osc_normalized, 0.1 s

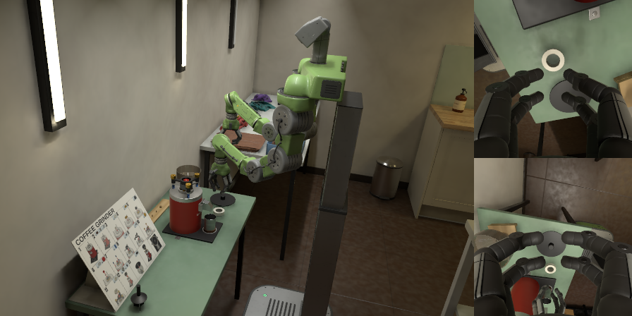R 471 -406 997, 0 0 -100, -98 -21 0, 20, tips 19 -18 131, 18 18 130, -18 18 130, -18 -18 130. L 429 -110 868, -2 -3 -100, 96 -29 -1, 26, tips 19 21 146, 18 -21 147, -18 -21 146, -18 21 146. Base. Camera -53 1595 1811, 21 -89 -40, -96 -26 7

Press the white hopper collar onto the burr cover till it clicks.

[0.000, 0.000, 0.000, 0.000, 0.000, 0.000, 0.68, 0.000, 0.000, 0.000, 0.000, 0.000, 0.000, 0.000, 0.000, 0.000, 0.000, 0.000, 0.000, 0.000, 0.000, -0.024, 0.001, 0.001, 0.021, 0.45, 0.000, 0.028, 0.000, 0.000, -0.030, 0.000, 0.000, -0.028, 0.000, 0.000, 0.028, 0.000, 0.000, 0.000, 0.000]
